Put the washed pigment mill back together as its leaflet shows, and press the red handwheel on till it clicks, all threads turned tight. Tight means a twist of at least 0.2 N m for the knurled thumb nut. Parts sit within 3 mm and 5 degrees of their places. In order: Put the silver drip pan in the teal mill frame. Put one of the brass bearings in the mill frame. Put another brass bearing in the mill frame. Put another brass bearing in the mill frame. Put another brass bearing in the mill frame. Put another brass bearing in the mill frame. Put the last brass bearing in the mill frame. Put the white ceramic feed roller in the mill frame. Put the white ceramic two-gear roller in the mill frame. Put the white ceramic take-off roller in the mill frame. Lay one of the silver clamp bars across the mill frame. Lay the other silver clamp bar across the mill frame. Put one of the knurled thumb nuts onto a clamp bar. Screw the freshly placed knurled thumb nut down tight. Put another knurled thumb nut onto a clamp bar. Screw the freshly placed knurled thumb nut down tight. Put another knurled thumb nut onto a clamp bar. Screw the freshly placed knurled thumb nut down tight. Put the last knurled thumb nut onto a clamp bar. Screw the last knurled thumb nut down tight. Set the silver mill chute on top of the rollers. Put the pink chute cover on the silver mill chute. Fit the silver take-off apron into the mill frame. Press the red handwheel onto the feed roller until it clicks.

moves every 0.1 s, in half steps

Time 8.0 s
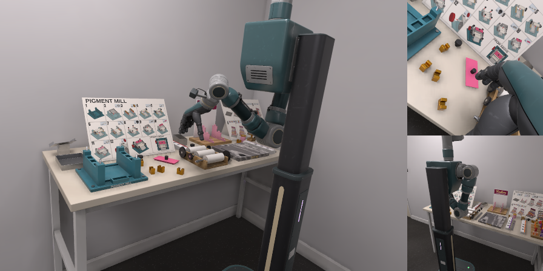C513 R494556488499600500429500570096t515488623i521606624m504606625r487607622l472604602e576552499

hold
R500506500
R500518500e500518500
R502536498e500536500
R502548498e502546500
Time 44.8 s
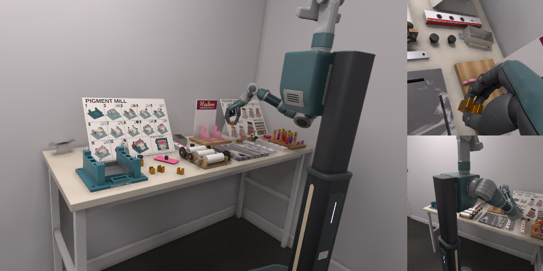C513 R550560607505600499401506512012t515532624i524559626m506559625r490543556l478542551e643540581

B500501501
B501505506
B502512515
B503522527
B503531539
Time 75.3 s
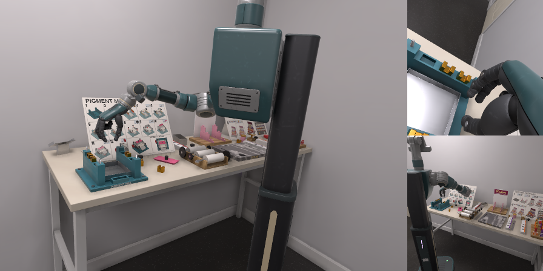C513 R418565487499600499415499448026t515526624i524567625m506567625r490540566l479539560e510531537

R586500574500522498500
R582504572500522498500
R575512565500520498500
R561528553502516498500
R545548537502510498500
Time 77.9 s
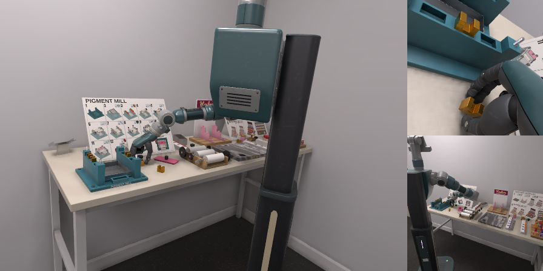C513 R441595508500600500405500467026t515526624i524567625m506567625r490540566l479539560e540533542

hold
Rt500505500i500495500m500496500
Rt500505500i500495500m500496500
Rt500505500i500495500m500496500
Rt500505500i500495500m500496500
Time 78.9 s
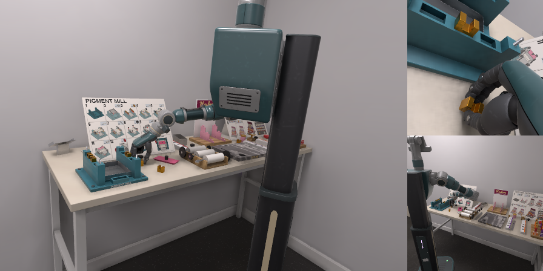C513 R441595508500600500405500468012t515534624i524560625m506561625r490540564l479539558e540533542

Rr500500497l501501497
hold
Rr499500497l500500498
Rr499500497l500500498
R502492498
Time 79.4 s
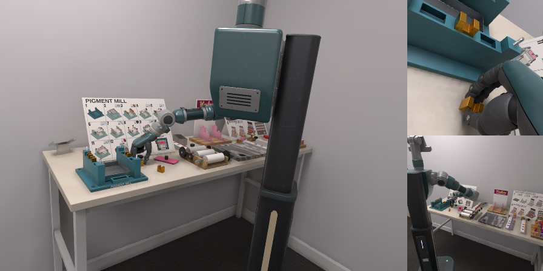C513 R441595508500600500405500468011t515534624i524560626m507561625r490540559l479540554e540533542

R500476498r500501498l500501498
R500452498
R500432498
R500420496r500501499l500501499
R498412496500498500500
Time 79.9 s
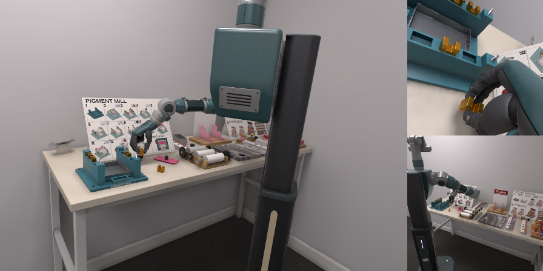C513 R440580508499600500405500467011t515534624i524560626m507561625r490541557l478541552e540528545

R491420489500494498500
R481434478502488498500r500501499e467482508
R470456466501478496500
R462476454501472496500
R457492449501468496500
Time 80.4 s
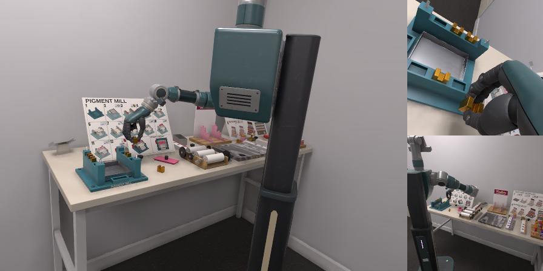C513 R434568501502600502412503452011t515534624i524560626m507561625r490542556l478541551e529526546

R457504449501468496500
R465514458501472496500
R474524467502480498500
R485528480500488500500
R495528489500494500500
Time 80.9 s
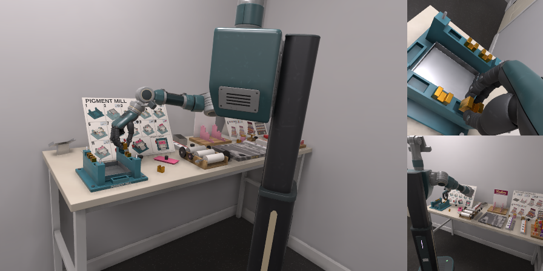C513 R426573493504600503423505436011t515534624i524560626m507561625r490542556l478541551e516531540

R500520496
hold
R502502498
hold
hold
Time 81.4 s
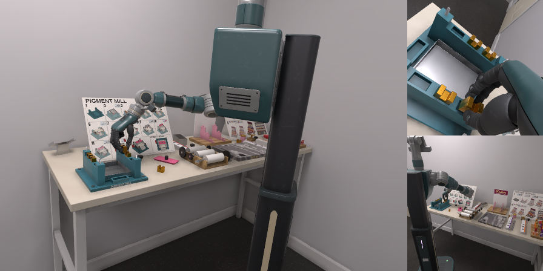C513 R426576493504600503423505436011t515534624i524560626m507561625r490542556l478541551e516532539

R504500498495506509500
R506504499490510513500
R506506499493508511500
R502506498
R500506496
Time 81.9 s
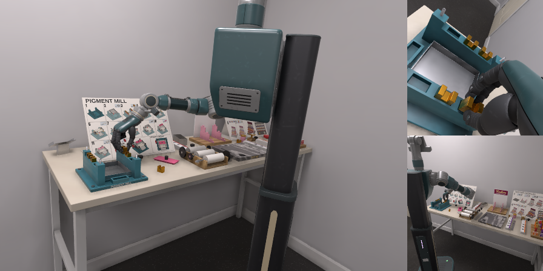C513 R426577493497600499420497440011t515534624i524560626m507561625r490542556l478541551e521533540

R501508496
R502508498
R502508498
hold
hold
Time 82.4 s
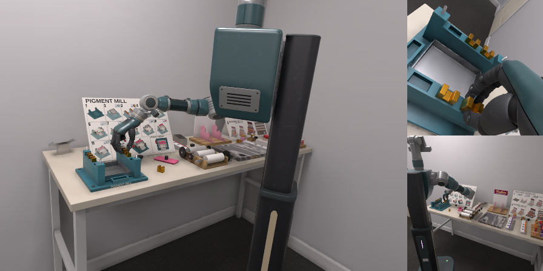C513 R426578492497600499420497440011t515534624i524560626m507561625r490542556l478541551e521534539

Rt501508498i499495499m499496499
Rt500503499i500499499m500499499
Rt500499500i500501500m500501500
Rt500499500i500502500m500502500
Rt500499500i500502500m500503501
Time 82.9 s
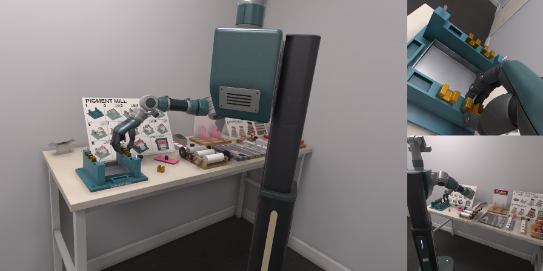C513 R426579492497600499420497440015t515531625i524561626m506561624r490542556l478541551e521534539

Rt500498500i500503500m500504501
Rt500494500i500506500m500507501r500499501l500499501
R502502498i500506500m500510501r500497503l500499504
Rm500507501r500498506l500499503
Rm500501501l501499506
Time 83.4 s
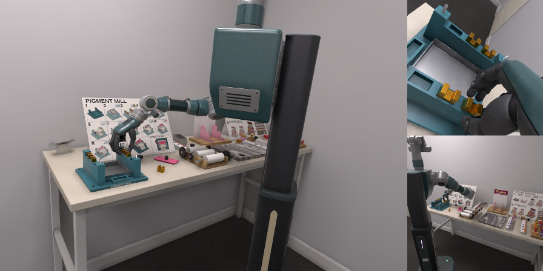C513 R426579493498600499420497440028t515526625i524568625m506570625r490540560l478540554e521534539

Rm500498500
Rr500500502
Rr500500502l500500502
Rr500500502
Rr500500502
R500496498r500500502
R500488498
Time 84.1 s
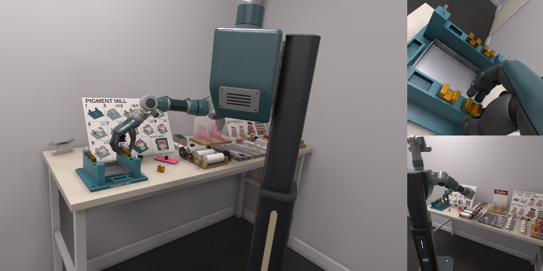C513 R426579493498600499420497440028t515525625i524568625m506568625r490540565l479540559e521534539

R502476498
R504460500
R507450505498502500500t500501500i500499500m500499500
R516450514498510500500
R528458527498518498500
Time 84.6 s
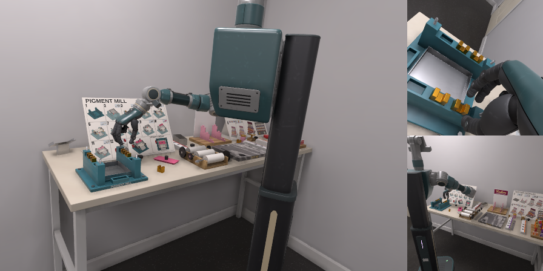C513 R429568495497600498418497443026t515526625i524567625m506567625r490540566l479540559e522530542

R544472543496526499500
R558486557494532499500
R567494566494538501500
R569498568494540501500
R569500568494540501500
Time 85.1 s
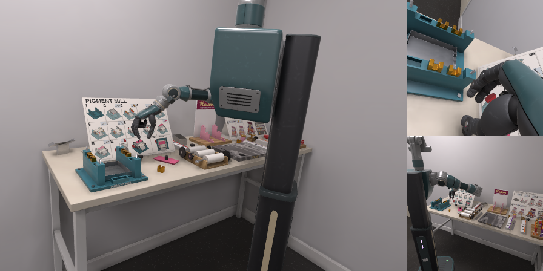C513 R444566511496600493404494472026t515526625i524567625m506567625r490540566l479540559e543520549

R567500570492540501500
R569500570492540501500
R571500570494540501500
R571498570494540503500
R569498568494540503500
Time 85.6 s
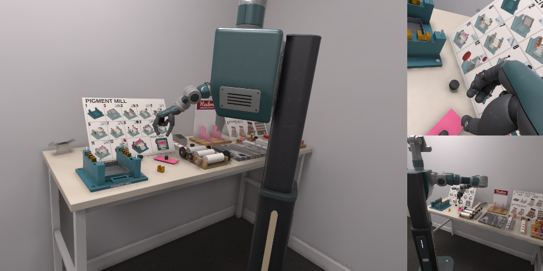C513 R462565529491599489401491508026t515526625i524567625m506567625r490540566l479540559e563494553

R569498566494540503500
R571500566494540503500e532402484
R571498568495540505500e539436477
R571498568495540505500
R571500566497540504500
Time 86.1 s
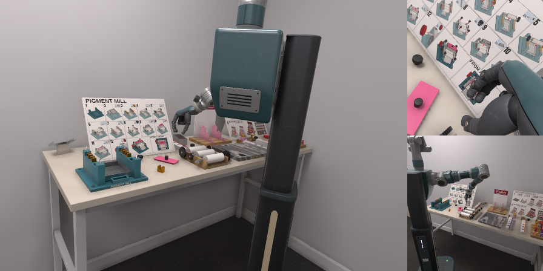C513 R479565547483598488410489542026t515526625i524567625m506567625r490540566l479540559e573472548

R571500566497540504500
R571500566497540504500
R571500568497542504500
R569500568497542504500
R569500566499540506500
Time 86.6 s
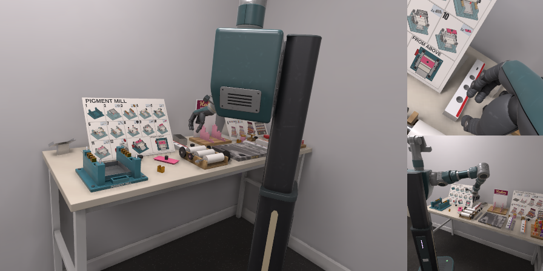C513 R497565566474596493432487572026t515526625i524567625m506567625r490540566l479540559e586469541

R569500566499540506500
R569500566499540506500
R569500566499540506500
R567498566501540506500
R567498566501540506500
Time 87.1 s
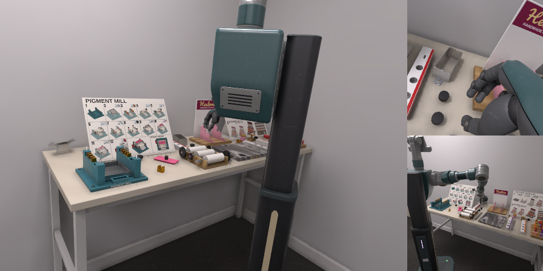C513 R513566582468595501459485590026t515526625i524567625m506567625r490540566l479540559e596471534

R567498566501540506500
R567500566503540506500
R567500566503540506500
R567498566503540506500
R567498566503540506500
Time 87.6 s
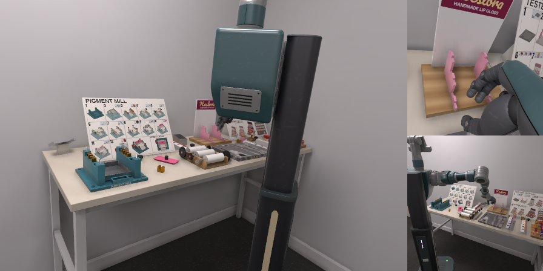C513 R532566602465592515498483599026t515526625i524567625m506567625r490540566l479540559e600474531

R564498565505540505500
R564498565505540505500e491510511
R565498567505540505500
R565498567505540505500
R565498567507540505500
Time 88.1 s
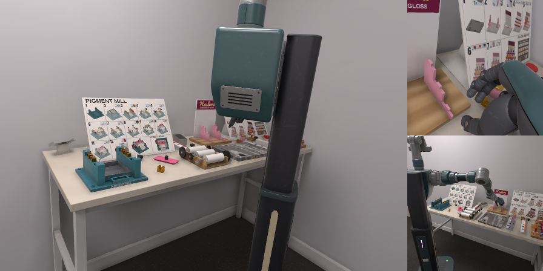C513 R550566620467589530534481592026t515526625i524567625m506567625r490540566l479540559e599476532

R562498565506540503500
R564500565506540503500
R560502563506540503500
R553512556506536503500
R544526545504528501500
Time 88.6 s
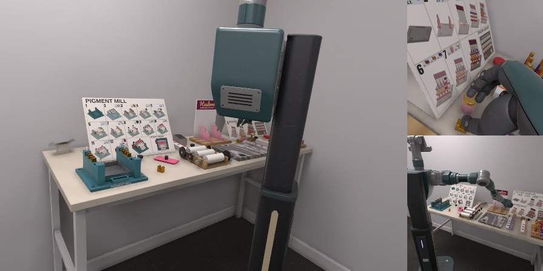C513 R565567636476587543561479576026t515526625i524567625m506567625r490540566l479540559e593481538

R530544531504520500500
R518554518502512500500
R507552507502506500500
R500542500
R498524496
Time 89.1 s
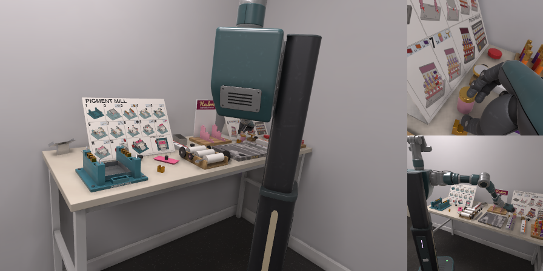C513 R570580641480586547569478569026t515526625i524567625m506567625r490540566l479540559e583487545

hold
hold
hold
hold
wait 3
R495496493
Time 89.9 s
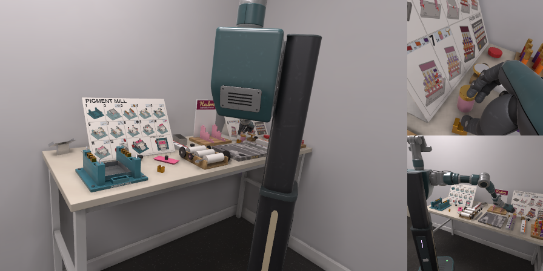C513 R569581641480586547569478569026t515526625i524567625m506567625r490540566l479540559e581487546

R495500491498502500500
R497518492
R498534496
R496536499
R496524499e467516512
